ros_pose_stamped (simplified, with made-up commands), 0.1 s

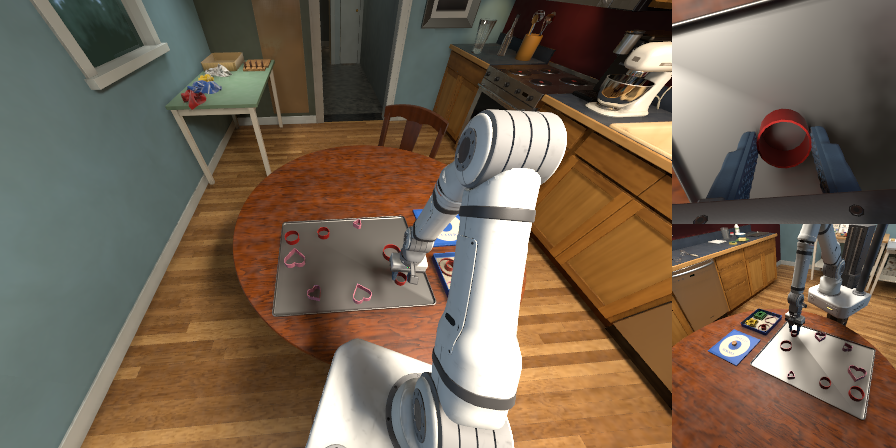R 445 81 783, 0 0 -100, -26 97 0, 42. Base. Camera -2 176 1517, 62 22 -75, 33 -94 0
pose: {position: {x: 0.4454, y: 0.0813, z: 0.7829}, orientation: {x: -0.131, y: 0.991, z: 0.001, w: 0.002}}
gripper: {position: 0.0415}
base: {forward: 0.0000, left: 0.0000, turn_left: 0.000}

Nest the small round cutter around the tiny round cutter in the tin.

pose: {position: {x: 0.4456, y: 0.0813, z: 0.7927}, orientation: {x: -0.132, y: 0.991, z: 0.001, w: 0.000}}
gripper: {position: 0.0377}
base: {forward: 0.0002, left: 0.0000, turn_left: 0.000}
